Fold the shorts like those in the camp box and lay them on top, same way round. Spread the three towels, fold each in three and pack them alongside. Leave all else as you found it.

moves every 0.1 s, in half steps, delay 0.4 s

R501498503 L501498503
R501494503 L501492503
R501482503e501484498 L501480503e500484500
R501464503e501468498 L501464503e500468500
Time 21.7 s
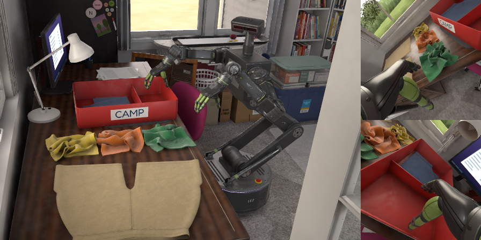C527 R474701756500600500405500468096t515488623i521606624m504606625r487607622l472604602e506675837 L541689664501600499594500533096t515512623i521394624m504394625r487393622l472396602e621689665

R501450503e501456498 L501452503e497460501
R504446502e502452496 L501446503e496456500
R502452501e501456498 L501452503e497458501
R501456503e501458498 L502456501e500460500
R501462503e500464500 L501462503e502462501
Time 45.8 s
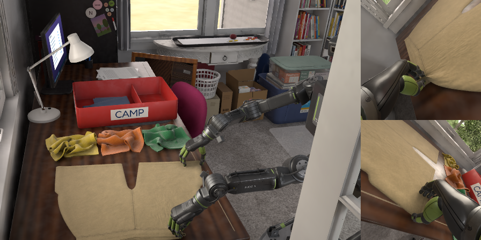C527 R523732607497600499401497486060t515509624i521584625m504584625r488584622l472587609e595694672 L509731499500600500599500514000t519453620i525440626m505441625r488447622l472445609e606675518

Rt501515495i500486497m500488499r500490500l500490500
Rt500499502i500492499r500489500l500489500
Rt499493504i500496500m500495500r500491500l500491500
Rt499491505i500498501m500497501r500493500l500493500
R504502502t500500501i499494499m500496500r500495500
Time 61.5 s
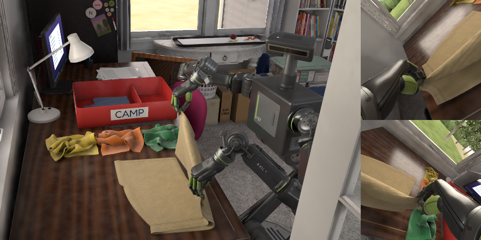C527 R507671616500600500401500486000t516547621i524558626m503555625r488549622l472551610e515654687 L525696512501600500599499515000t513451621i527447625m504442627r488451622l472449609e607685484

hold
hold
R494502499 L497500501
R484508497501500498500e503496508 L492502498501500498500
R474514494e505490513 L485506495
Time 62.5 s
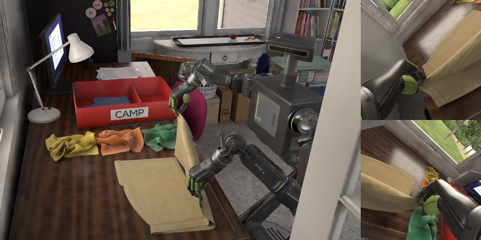C527 R503673615501600501401501485000t516547621i524558626m503555625r488548622l472551610e515653688 L523697511501600500599498515000t513451621i527447625m504442627r488451622l472449609e606685485

R448538489501500494500 L472518494500500496500
R450538490501498494500 L472518494501500494500
R450540490501498494500 L472520494502498492500
R450540490501500494500 L471522495502498492500
R451542491501500494500 L473522496501500494500
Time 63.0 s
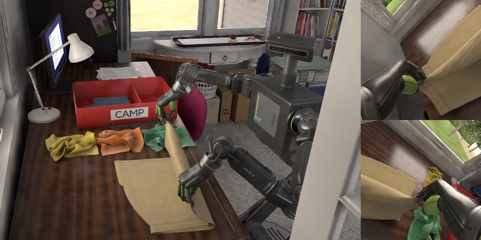C527 R490682612506600501401506485000t516547621i524558626m503554625r488548622l472551610e516654688 L515702509506600501599494516000t513451621i527447625m504442627r488451622l472449609e599686487

R451542491501498494500 L474520494501500494500
R453544491499498493500 L476522495499498493500
R455544492499500493500 L476524495499498493500
R455546492501500494500 L476524495502500492500
R456546491501500494500 L476524495502500492500
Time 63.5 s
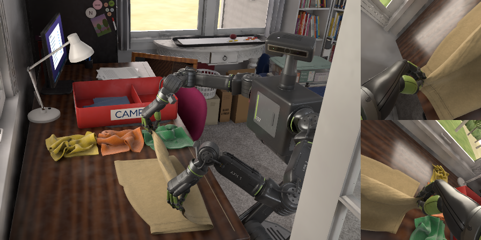C527 R474695609514599503402514484000t516547621i524558626m503554625r488548622l472551610e513661683 L506709507514599503598486516000t513451621i527447625m504442627r488451622l472449609e590686492

R458548491502500492500 L476524495502500492500
R460548492502500492500 L478524496501500494500
R460550492501500494500 L478526496501500494500
R461548493501500494500 L479526497502500492500
R467542496501500494500 L481522498501500494500
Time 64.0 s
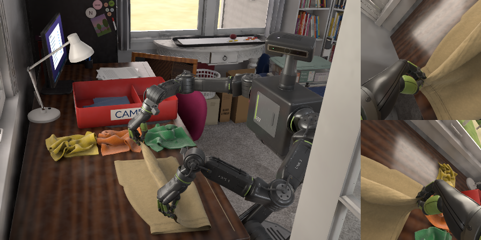C527 R463707607521598504404521483000t516547621i524558626m503554625r488548622l472551610e512665677 L500715506521598504596478517000t513451621i527447625m504442627r488451622l472449609e584686496

R473536496502500496500 L484518497500500496500
R482526496501500498500 L490514498500500496500
R488518497501500498500 L494508499
R494508499
hold
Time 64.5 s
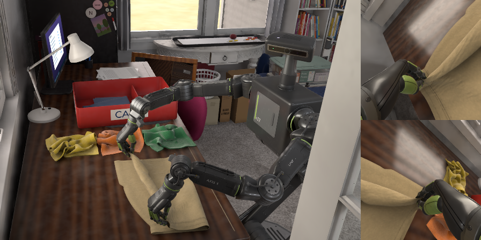C527 R452721605529595505406530483000t516547621i524558626m503555625r488548622l472551610e511670664 L493723505529596505594471516000t513451621i527447625m504442627r488451622l472449609e576684502

L502498501
hold
hold
hold
Rt503523488i496481492m501492496r500502500l500502500 L502496501t506479489i493514493m501512494r500498500l500499500
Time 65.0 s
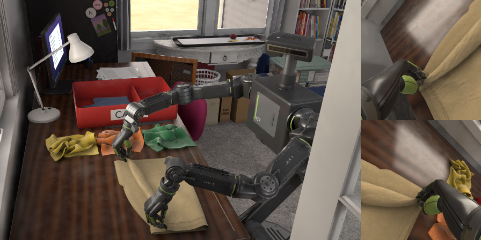C527 R449725604530595506406531483000t516547621i524558626m503555625r488548622l472551610e511671661 L492725504530595505594469516000t513451621i527447625m504442627r488451622l472449609e575684503

R502494501t501510496i497489495m501497498r500506500l500505500 Lt504492496i494508496m501507496r500495500l500495500
R504494502t499483503i498509499m501512500r500517501l499518501 L504494502t503519503i496489500m500490498r500485500l499483501
R504494502t500487503i498504499m501506500r500507500l500509500 L504494500t504516504i499493500m500498498r500492500l499491500
Rt500472502i498514499m501517499r500514500l501515499 L504494500t506531504i498482500m500487498r501483500l500486500
R504494500t500471501i499523500m500521500r500522500l500519500 L504496502t502532502i499476500m500479500r500476500l502481500
Rt500477500i500520500m500518500r500522500 L504494502t500524500r500479500l501481500
R504492502m500512500l501515499 L504494502t499512500r500486499l501485499
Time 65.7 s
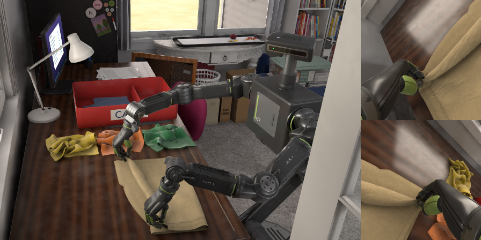C527 R449725604530595506406531483010t515537623i521562625m504562625r488561622l471563610e511671662 L492725504530595505594469517009t514462623i522439625m504436625r487440622l471437610e575684503

R502492501r500507499l501507499 L502492501r500495499l500492499
R502490501t500499500 L502490501l500496499
R502488501 L502486501
R500484500 L500484500r500499500
R498480499 L500480500
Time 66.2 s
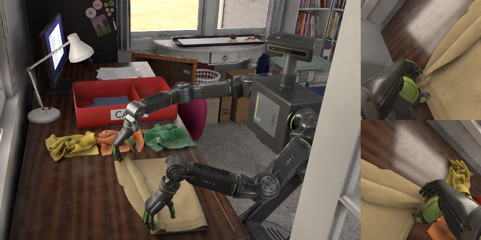C527 R450724604530595506406531483059t515510624i521584625m504583625r488582622l472584610e511670662 L492724505530595505594469516060t515491625i521416625m504416625r488417622l472416610e575684503

R499476497 L498476499
R498468499499500506500 L498468499499500506500
R498462499497500512500 L498462499499500513500
R502456501497500516500 L500456500498500514500
R504452500496500518500 L503452499497500516500
